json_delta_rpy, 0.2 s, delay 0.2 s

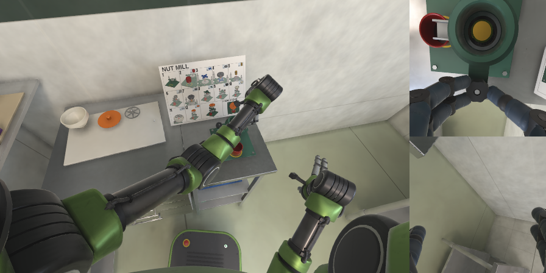R 388 -392 107, 69 -38 -62, 55 -30 78, 126, tips 0 -75 146, 12 74 147, -12 74 147. L 632 -161 131, -7 -1 -100, 97 24 -7, 17, tips 0 19 144, 12 -17 146, -12 -14 145. Base. Camera 104 3 778, 54 4 -84, 7 -100 0

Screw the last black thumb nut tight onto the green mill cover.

{"left": {"position": {"x": 0.2, "y": 0.6, "z": 0.1}, "rotation": {"roll": 0.1, "pitch": 0.0, "yaw": 17.3}, "grip": 0.17, "thumb": {"thumb_x": 0.0, "thumb_y": 1.0, "thumb_z": 0.5}, "index": {"index_x": 0.0, "index_y": -1.0, "index_z": 0.1}, "middle": {"middle_x": 0.0, "middle_y": -1.1, "middle_z": 0.0}}}
